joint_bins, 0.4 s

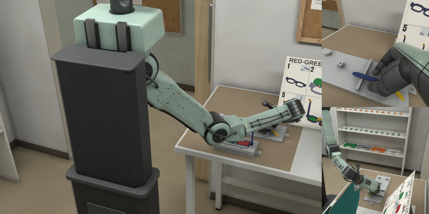R joints 46 36 59 45 -84 -34, 630 -313 32, 2 50 -86, 100 -4 0, 8, tips 19 38 149, 21 77 150, 8 53 89, -14 48 79. Torso joints 676. Base. Camera -936 -525 1078, 78 35 -52, 38 -92 -4

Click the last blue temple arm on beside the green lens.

128 128 127 128 129 127 1 128 133 128 129 123 128 128 128 128 128 128 128 128 128 128 128
